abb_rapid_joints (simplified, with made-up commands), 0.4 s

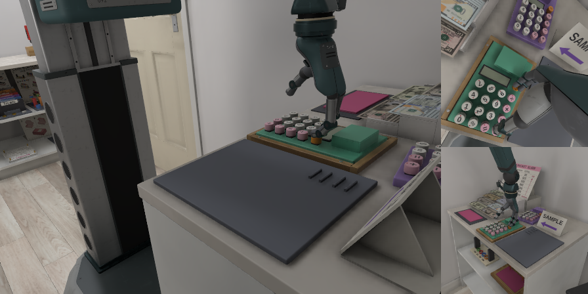R joints -14 58 90 32 27, 549 147 852, -57 15 -81, 79 -19 -59, 84, tips 15 -3 124, 21 96 125, 4 96 125. Torso joints 731. Camera 880 -347 1041, -70 59 -40, 67 74 -7
MoveAbsJ [-13.5,57.5,89.8,31.7,27.3], v10, fine, tool0;
g_MoveTo 83.6;
Set_thumb [14.9,-2.9,124.4];
Set_index [21.0,95.6,125.3];
Set_middle [4.4,95.8,124.7];
Set_torso [731.4];

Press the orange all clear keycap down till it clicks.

MoveAbsJ [-13.5,57.2,89.6,33.2,27.4], v20, fine, tool0;
g_MoveTo 84.8;
Set_thumb [14.9,-0.3,124.4];
Set_index [21.3,97.4,124.4];
Set_middle [4.3,93.0,125.4];
